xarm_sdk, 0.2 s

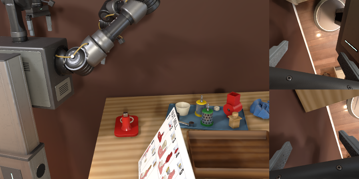R 447 -205 339, 28 29 -92, -94 -12 -32, 104. L 271 53 509, 0 -1 -100, -99 17 0, 110. Base. Camera -915 -829 769, 87 30 -40, 30 -95 -4
right.set_servo_cartesian([447.3, -205.0, 338.9, -160.6, 13.5, -77.8])
right.set_gripper_position(804)
left.set_servo_cartesian([271.1, 52.8, 509.3, 180.0, -0.6, -99.6])
left.set_gripper_position(850)
base.move(0.0, 0.0, 0.0)

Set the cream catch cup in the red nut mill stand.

right.set_servo_cartesian([453.6, -262.1, 307.6, -160.8, 17.0, -96.4])
left.set_servo_cartesian([271.3, 51.3, 509.3, 180.0, -0.5, -99.6])
